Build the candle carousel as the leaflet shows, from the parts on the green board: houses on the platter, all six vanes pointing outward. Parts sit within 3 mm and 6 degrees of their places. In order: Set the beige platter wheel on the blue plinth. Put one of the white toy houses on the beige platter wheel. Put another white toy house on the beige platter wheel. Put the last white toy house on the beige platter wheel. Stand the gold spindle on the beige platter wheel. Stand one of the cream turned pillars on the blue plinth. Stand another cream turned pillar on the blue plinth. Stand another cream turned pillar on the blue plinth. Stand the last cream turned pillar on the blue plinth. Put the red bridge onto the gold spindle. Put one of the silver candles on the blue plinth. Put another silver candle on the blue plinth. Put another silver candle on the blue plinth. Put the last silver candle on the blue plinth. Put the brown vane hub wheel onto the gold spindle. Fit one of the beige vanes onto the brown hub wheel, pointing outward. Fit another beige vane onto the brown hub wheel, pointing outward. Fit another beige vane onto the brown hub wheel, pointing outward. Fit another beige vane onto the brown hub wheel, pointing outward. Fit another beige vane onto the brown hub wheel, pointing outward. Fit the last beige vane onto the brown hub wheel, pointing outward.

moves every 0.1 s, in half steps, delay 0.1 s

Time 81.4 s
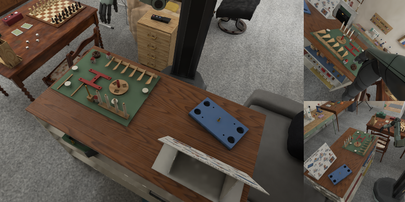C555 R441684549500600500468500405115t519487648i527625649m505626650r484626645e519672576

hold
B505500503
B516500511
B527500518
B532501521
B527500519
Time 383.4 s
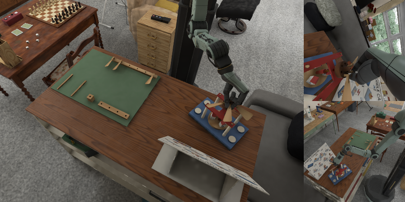C555 R596684372486587453590491458000t520545649i522567651m508553581r487550572e571666487

hold
hold
hold
R500498500494500500500
R500496500488500498500
hold
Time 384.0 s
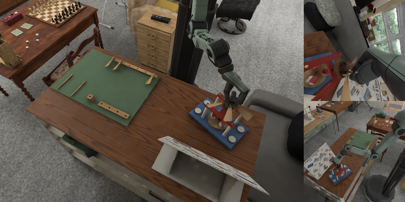C555 R596683371486586452590490458000t520545649i522567651m508553582r487550572e571666488

hold
hold
R500500498
hold
hold
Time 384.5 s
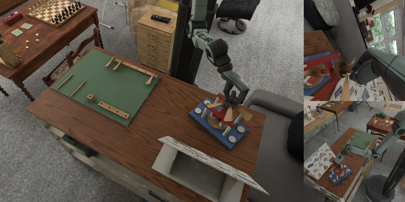C555 R596682371487585449590488458000t520545649i522567651m508553582r487550572e570667489

hold
R500500500498500502500
R500502498
R502502496498500502500
hold
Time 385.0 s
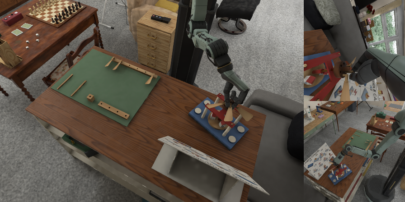C555 R596683371486584448590489458000t520545649i522567651m508553582r487550572e571667490

R500502500
R500506502
R500508502
R500510500
R500510500
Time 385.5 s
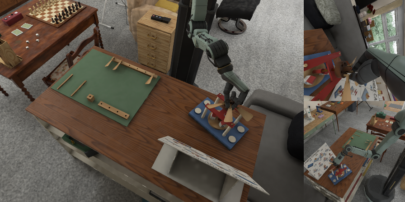C555 R597684371486584447590489458000t520545649i522567651m508553582r487550572e571667490

R500510500
R500510502
R500512502
R500500500
Ri501495498
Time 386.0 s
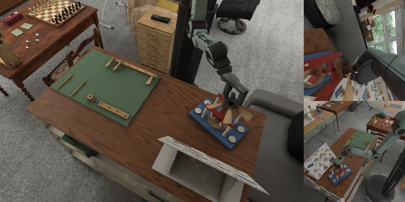C555 R597686371486584447590489458000t519545649i522567651m508553582r487550572e571668491

hold
Rt501505499m500500499
hold
hold
R500500500t501504499
